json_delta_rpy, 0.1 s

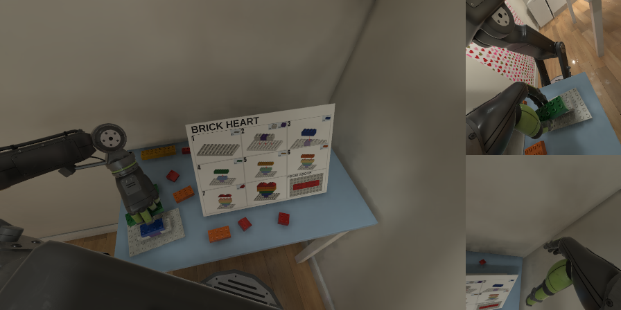R 585 -109 549, -1 0 -100, 100 0 -1, 96, tips 15 -12 123, 21 106 124, 4 106 125, -13 107 122, -28 104 102. L 242 308 99, 0 0 -100, 70 71 0, 27, tips 15 -25 124, 24 -66 125, 7 -67 125, -10 -43 56, -22 -42 51. Base. Camera 95 21 651, 58 15 -80, 25 -97 0

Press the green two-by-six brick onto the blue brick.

{"left": {"position": {"x": -6.6, "y": -4.4, "z": -6.9}, "rotation": {"roll": 0.1, "pitch": 0.0, "yaw": -2.3}, "grip": 0.13}}
